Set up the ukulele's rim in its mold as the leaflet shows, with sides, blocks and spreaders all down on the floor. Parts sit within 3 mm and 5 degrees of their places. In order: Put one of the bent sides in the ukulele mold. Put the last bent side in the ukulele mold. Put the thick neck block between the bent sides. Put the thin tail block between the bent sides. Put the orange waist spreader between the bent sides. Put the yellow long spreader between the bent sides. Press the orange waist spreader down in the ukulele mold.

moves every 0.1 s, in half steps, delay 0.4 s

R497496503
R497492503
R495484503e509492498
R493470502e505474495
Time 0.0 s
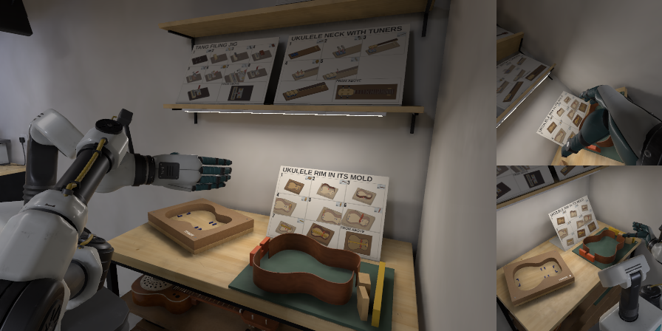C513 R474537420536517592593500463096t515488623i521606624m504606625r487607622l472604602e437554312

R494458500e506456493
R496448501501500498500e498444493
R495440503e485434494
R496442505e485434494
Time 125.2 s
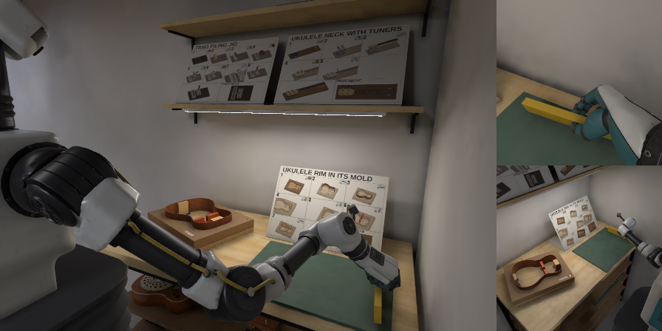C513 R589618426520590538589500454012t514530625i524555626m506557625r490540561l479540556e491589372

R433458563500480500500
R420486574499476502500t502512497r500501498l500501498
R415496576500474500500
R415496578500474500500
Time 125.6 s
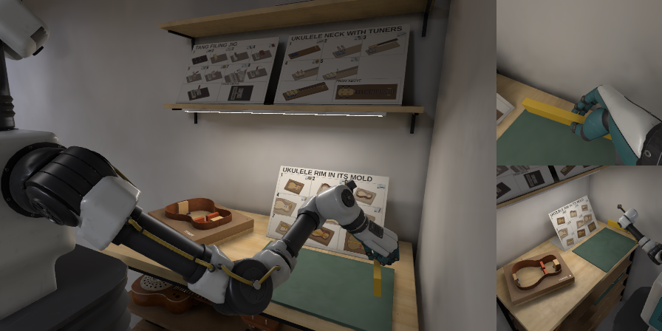C513 R586600429519590538590500457012t514530625i524555626m506557625r490541558l479540553e495585372

R415498578500474500500r499502499
R415496578500474500500
R415496578500474500500
R416494579500474500500
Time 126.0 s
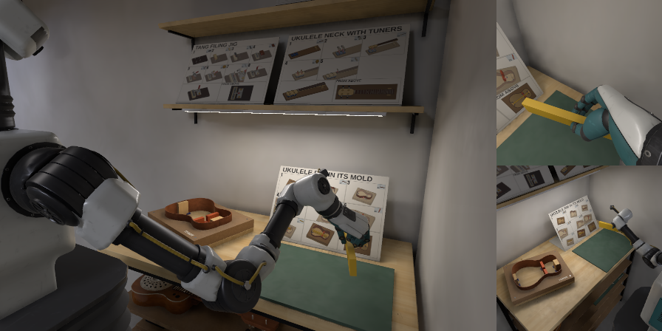C513 R570597444512591540596499473012t514530625i524555626m506557625r490542556l478542551e490589378

R416496581501472502500
R419496576502474501500
R425496569500476500500
R440494554500482500500
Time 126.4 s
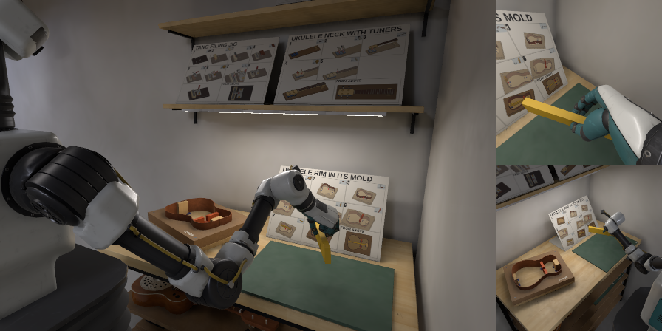C513 R554598460505591541599499490012t514530625i524555626m506557625r490543556l478542551e480593388

R454494539500486500500
R471496523502492501500
R485496510
hold
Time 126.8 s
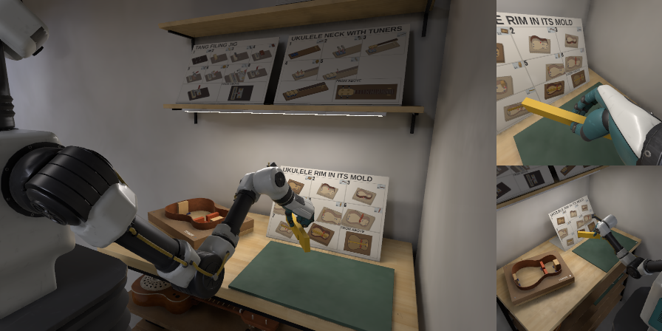C513 R538598475497591542600500507012t514530625i524555626m506557625r490543556l478542551e470595399

R498496499500500500500
hold
B500500501
B500500507
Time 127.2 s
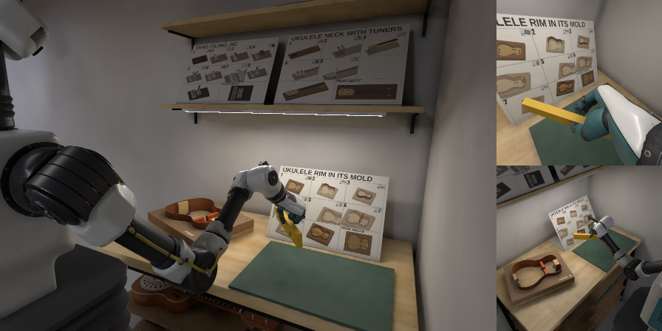C513 R533598479495591542599500512012t514530625i524555626m506557625r490543556l478542551e466595403

B500500518
R496496499 B500500532
R496496499 B500499545
B501499556
B501500564
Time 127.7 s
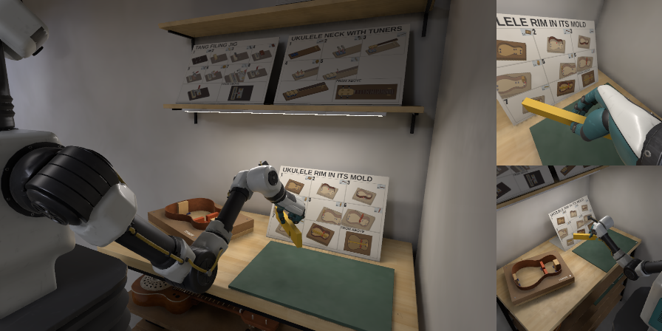C513 R533598480495591542599500513012t514530625i524555626m506557625r490543556l478542551e466595403

B501500571
B501499575
B501499577
B500500575
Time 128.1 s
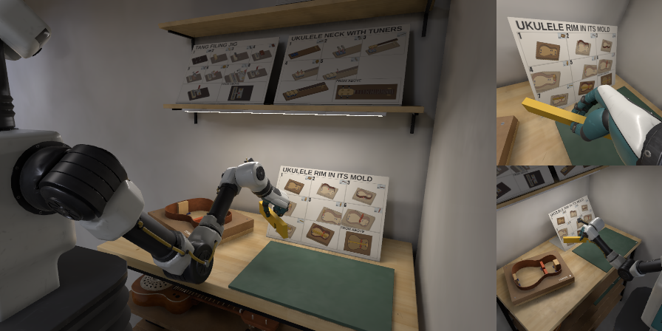C513 R519598497489591541597500525012t514530625i524555626m506557625r490543556l478542551e462595413

Rt503512497i498492497m500496498 B500500572
B501499565
B501499556
B500500545
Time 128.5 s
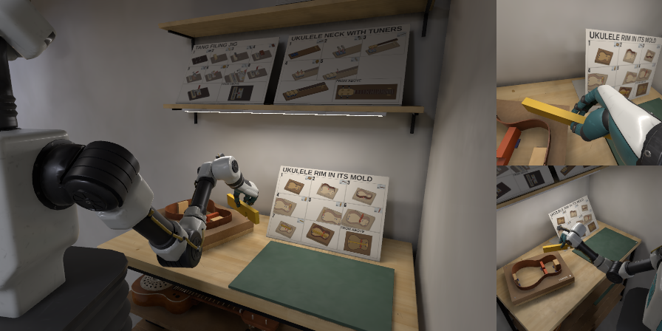C513 R490598523481591537589500545012t514530625i524555626m506557625r490543556l478542551e453595428

B500500534
B500500521
hold
hold
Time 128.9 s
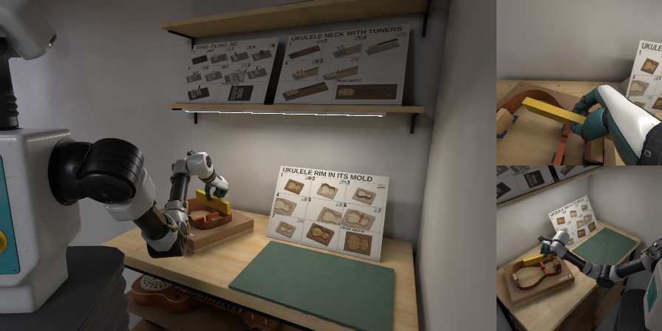C513 R460598540474591533579500562012t515530625i524555626m506557625r490543556l478542551e442595439

hold
hold
hold
hold
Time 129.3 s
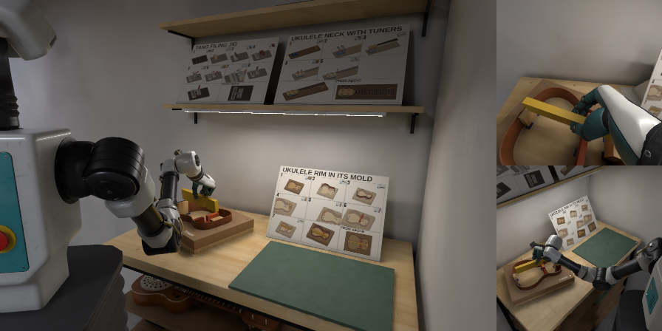C513 R449598544472591531574500567012t515530625i524555626m506557625r490543556l478542551e438595443

hold
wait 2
R496502501495502503500
R493508504490504506500
R490512508488504505500
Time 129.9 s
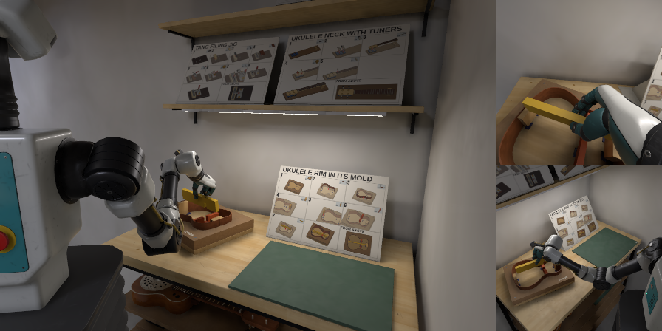C513 R449598544472591531574500567012t515530625i524555626m506557625r490543556l478542551e438595443

R490508506489504503500
R493502502493502502500
hold
hold
hold
